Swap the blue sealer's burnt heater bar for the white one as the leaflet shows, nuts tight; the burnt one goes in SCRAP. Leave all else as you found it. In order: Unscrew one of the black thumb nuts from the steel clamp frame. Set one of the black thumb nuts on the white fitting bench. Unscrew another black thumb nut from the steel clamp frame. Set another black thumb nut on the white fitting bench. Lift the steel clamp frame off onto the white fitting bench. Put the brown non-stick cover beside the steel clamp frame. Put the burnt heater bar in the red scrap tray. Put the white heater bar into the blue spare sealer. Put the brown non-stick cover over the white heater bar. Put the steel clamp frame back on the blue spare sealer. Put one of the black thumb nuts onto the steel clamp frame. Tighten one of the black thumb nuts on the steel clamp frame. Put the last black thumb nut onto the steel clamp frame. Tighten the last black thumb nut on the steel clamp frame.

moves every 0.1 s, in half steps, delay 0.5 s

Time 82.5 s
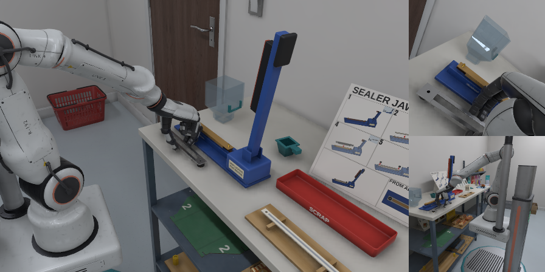C531 R480657511505600501584496555027t521543676i533591677m509592677r486561579l469560572e398545416

Rt500498500i500503500m500503500
Rt500496500
Rt500496500m500502500r500499502l500499502
Rt500497500i500501500m500502500
Rt501498500i500502500r500497508l501497507
R500490498r500498505l501499504
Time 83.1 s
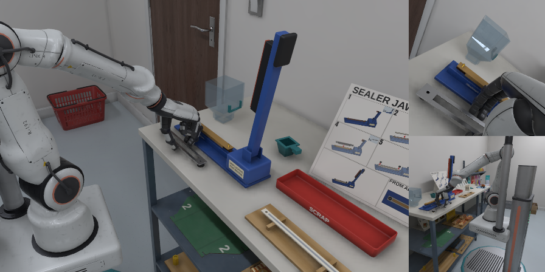C531 R480657511505600501584496555033t521540676i533594678m509594678r486561579l469560572e398545415

R498470498r500496506l501498507
R500444498r500498505l501499506
R502424500l501498504
R511416509r500500503l500500502
R527418526500500502500r500501502l500500501
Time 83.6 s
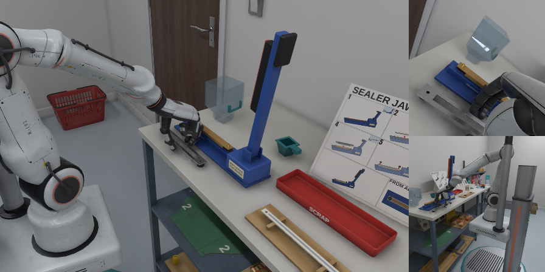C531 R480657511505600501584496555041t521536676i533597678m509598678r486558585l469557577e398545415

R545436544r500501502
R561466558502500502500
R563500560
R554528551
R538542533
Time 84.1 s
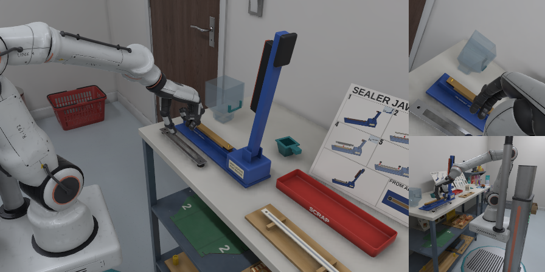C531 R482640513505600501584495555041t522535676i533598678m509598678r486556592l469555584e394546410

R517540512
R504528501504500499500
hold
hold
hold
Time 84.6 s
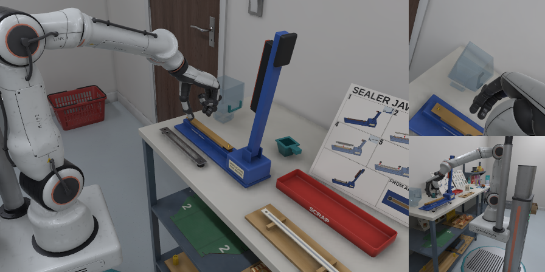C531 R496637527503600501584497555041t522535676i533598678m509598678r486557593l469555584e406544426

hold
R500516498t500501500i500501500
R500530498t500506499i500499500m500498500r500501499l501500499
R498534498500500500500t500501500r500500501l501500500
R498526498t500504500r499500500
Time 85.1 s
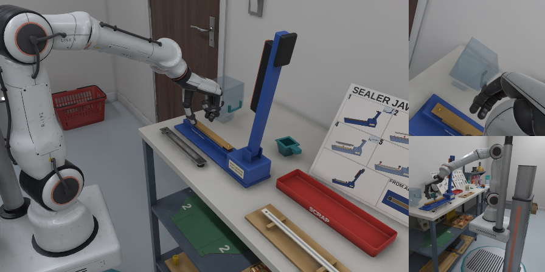C531 R497642528503600502584496555041t522535676i533598678m509598678r486557593l469555584e409544429

R500514498t501510498i500496499m500495498r500501497l500501497
Rt499500500i500501500m500499500r500501500l500500501
R498500498t499495501i500500501m500502501r500500502l500500501
Rt499492501
Rt500501500m500498500
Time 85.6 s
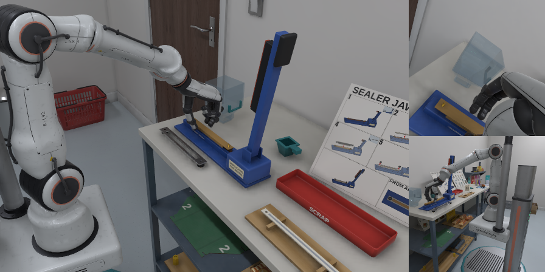C531 R497648528503600502584496555037t522538676i533597678m509596678r486557593l470555584e410544431

Rt500509500i500494500m500491500
Rt500512500i500489500m500488500
Rt500501500i500497500m500499500r500500499
Rt501506498i500497498m500499498r500500497l501500498
Rt502513496i499495498m500495497r500500496l501500496
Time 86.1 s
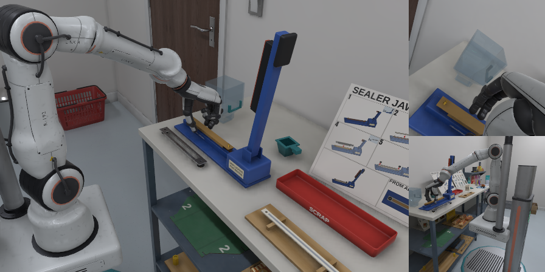C531 R497649528504600502584496555038t521537676i533596678m509596678r486557594l470556584e410544431

Rt502518495i499491498m500491497r500500496
Rr500500496l501501496
Rr500500496l501501496
R500494498r500501496
R500490498r500501496l500501497
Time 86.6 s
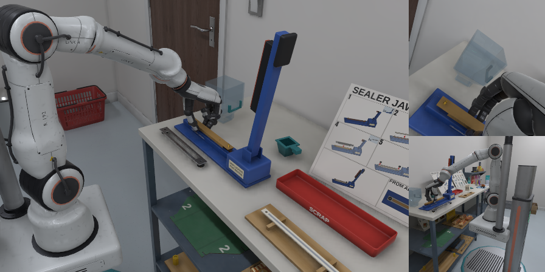C531 R497649528504600502584496555021t521546676i534589677m509589677r486557592l470556583e410544431

R500488498r500501496l500501497
R500486498
R500486500r499501497l500501497
R500486500
Rr499502498l500501498
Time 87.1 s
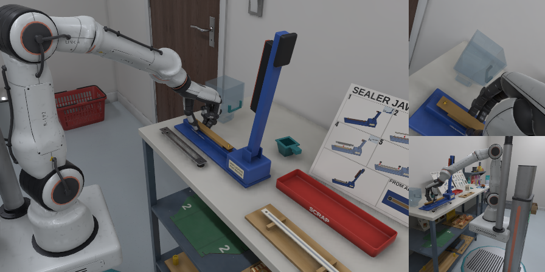C531 R497649528504600502584496555019t522547676i534587678m509588677r486557586l470557577e410544431

hold
hold
Rr500502499
R500494498
R500476498
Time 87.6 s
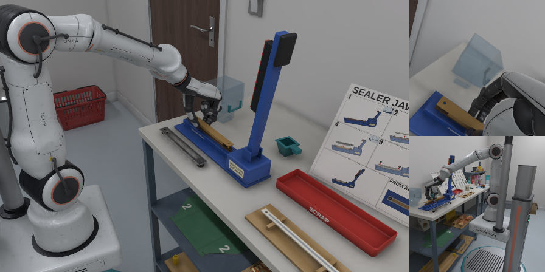C531 R497646528504600503584496555019t522547676i534587678m509588677r486558581l469559573e409544430

R496456499
R475440507
R449438518
R424458529498500500500
R407486536
R400500540
